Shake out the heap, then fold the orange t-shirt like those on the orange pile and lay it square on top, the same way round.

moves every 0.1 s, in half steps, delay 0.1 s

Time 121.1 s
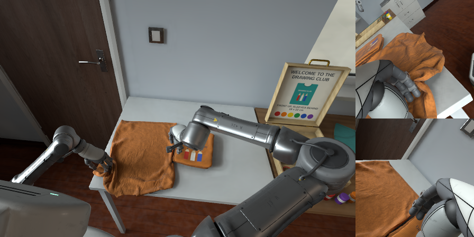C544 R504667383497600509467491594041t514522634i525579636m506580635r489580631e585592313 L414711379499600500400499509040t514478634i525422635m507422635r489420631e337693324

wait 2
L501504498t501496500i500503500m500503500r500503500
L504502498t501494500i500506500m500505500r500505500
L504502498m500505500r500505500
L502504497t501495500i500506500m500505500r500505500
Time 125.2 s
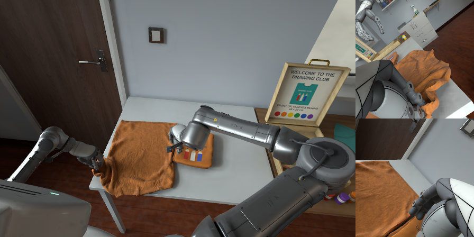C544 R503667383497600508467491594041t514522634i525579636m506580635r489580631e585592313 L410703378527596498404527509000t517459635i526447635m506446635r489448632e332694315

L467492497498500483500t504465484
L469494498497500485500t504465484
L473496498498500487500t504465484
L480498498499500490500t504465484
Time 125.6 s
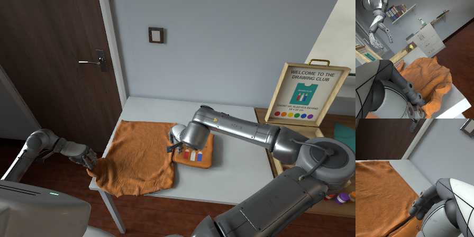C544 R503667383497600508467491594041t514522634i525579636m506580635r489580631e585592313 L405702378537593497408538509000t517459635i526447635m506446635r489448632e330694311

L488498497500500493500t504465484
Lt504465484
Lt504465484
Lt504465484
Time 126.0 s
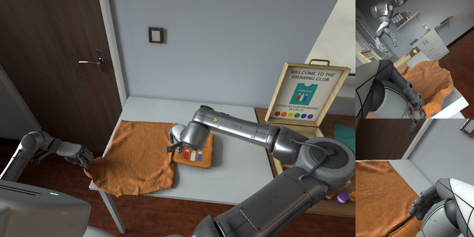C544 R503667383497600508467491594041t514522634i525579636m506580635r489580631e585592313 L402701378543590496410543508000t517459635i526447635m506446635r489448632e329695309

Lt504465484
Lt504465484
L499498497t504465484
L490500497499500497500t504465484
L481504496499500495500t504465484
L475506495500500493500t504465484
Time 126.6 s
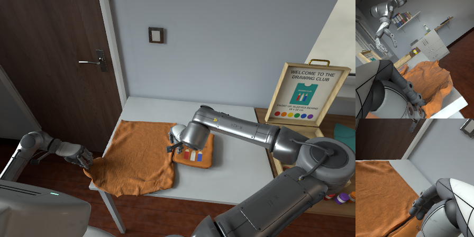C544 R503667383497600508467491594041t514522634i525579636m506580635r489580631e585592313 L401702377544590496410544508000t517459635i526447635m506446635r489448632e329695308

L475504495501500491500t504465484
L477504496500500493500t504465484
L480504495500500493500t504465484
L486502496t504465484
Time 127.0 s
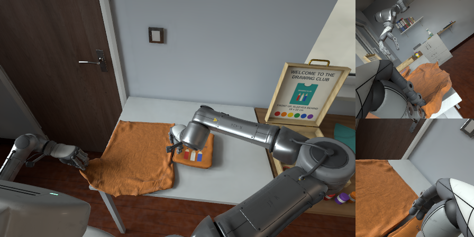C544 R503667383497600508467491594041t514522634i525579636m506580635r489580631e585592313 L396703377548587496413549508000t517459635i526447635m506446635r489448632e328695305

Lt504465484
Lt504465484
Lt504465484
Lt504465484
Lt504465484
L501498498t504465484
L505492499501500503500t504465484e507502509
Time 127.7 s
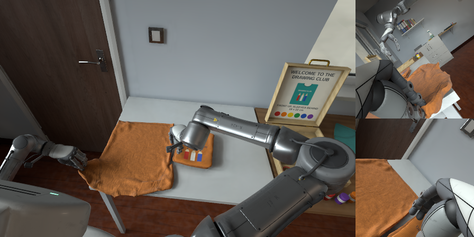C544 R503667383497600508467491594041t514522634i525579636m506580635r489580631e585592313 L395703377550587495414550508000t517459635i526447635m506446635r489448632e328695304

L510484499501500505500t504465484
L517472498501500510500t504465484
L523464497502500513500t504465484
L529460498502500517500t504465484
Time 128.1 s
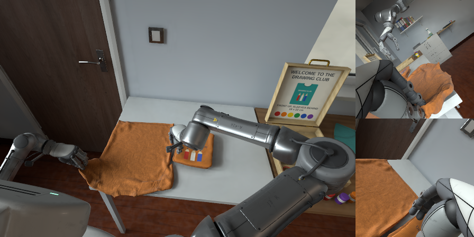C544 R503667383497600508467491594041t514522634i525579636m506580635r489580631e585592313 L398699377545589496411545508000t517459635i526447635m506446635r489448632e327694307

L536460498502500517500t504465484
L540464498502500517500t504465484
L541468497502500520500t504465484
L542470495502500520500t504465484
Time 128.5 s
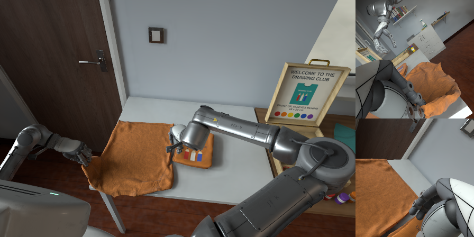C544 R503667383497600508467491594041t514522634i525579636m506580635r489580631e585592313 L403693377535594497407535508000t517459635i526447635m506446635r489448632e327690314

L544472496502500520500t504465484
L544478496503500518500t504465484
L544484496503500518500t504465484
L545490494501500519500t504465484e531490550
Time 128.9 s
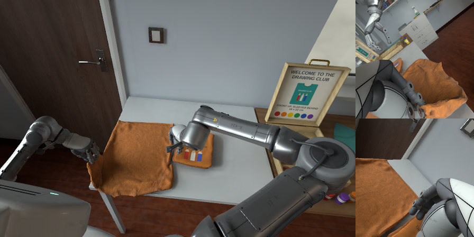C544 R503667383497600508467491594041t514522634i525579636m506580635r489580631e585592313 L412688376521598498403521509000t517459635i526447635m506446635r489448632e329686324

L544494496501500519500t504465484
L542496495502500520500t504465484
L541498497503500518500t504465484
L542498495503500518500t504465484
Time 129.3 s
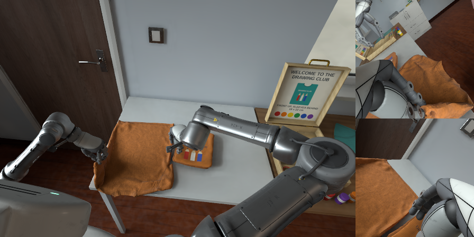C544 R504667383497600508467491594041t514522634i525579636m506580635r489580631e585592313 L420687376506600499401506509000t517459635i526447635m506446635r489448632e335683334

L544500496502500520500t504465484
L544500496502500520500t504465484
L544500496502500520500t504465484
L545502494503500518500t504465484e542476548
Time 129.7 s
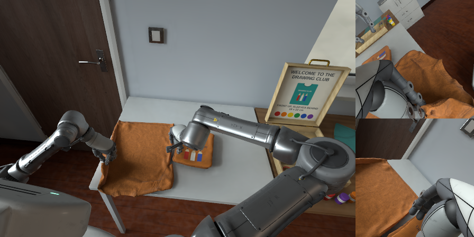C544 R504667383497600508467491594041t514522634i525579636m506580635r489580631e585592313 L430687375490600501401490509000t517459635i526447635m506446635r489448632e346679347

L547508495503500518500t504465484e536466549
L547516495502500520500t504465484e541470545
L547522495502500520500t504465484e545472542
L548528493501500519500t504465484e544472540
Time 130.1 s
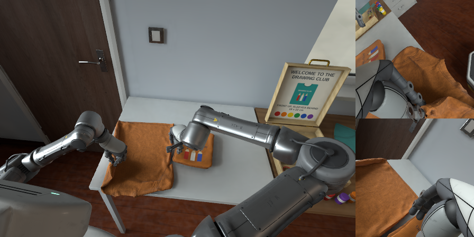C544 R504667383497600509467491594041t514522634i525579636m506580635r489580631e585592313 L439690375476597502403476509000t517459635i526447635m506446635r489448632e355673356

L548532493502500517500t504465484e551480532
L544534496503500518500t504465484e556490526
L542536495503500518500t504465484e555486525
L537534496503500515500t504465484e545476526
